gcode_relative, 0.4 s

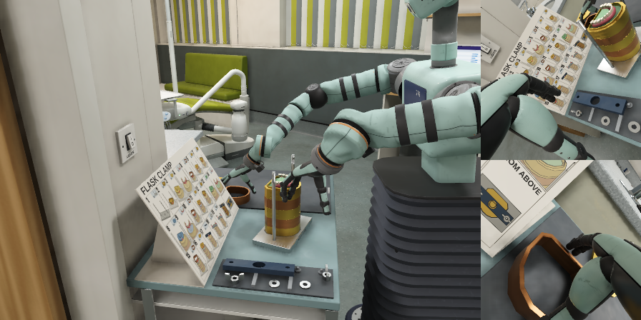R 644 -124 794, 0 0 -100, 99 -12 0, 81, tips 13 -22 96, 18 100 97, 3 102 98. L 438 400 1019, 1 -1 -100, -77 64 -1, 81, tips 13 10 103, 18 -89 104, 3 -90 105. Base. Camera 500 1138 1396, 10 -93 -35, -100 -9 -4

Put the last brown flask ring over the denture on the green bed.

T1 G91 G1 X0.5 Y0.4 Z-4.7 A0.0 B0.0 C0.0 S80.2
T1 M100 (thumb) -0.3 1.6 0.7
T1 M100 (index) 0.5 -0.9 1.0
T1 M100 (middle) -0.1 -2.3 1.8
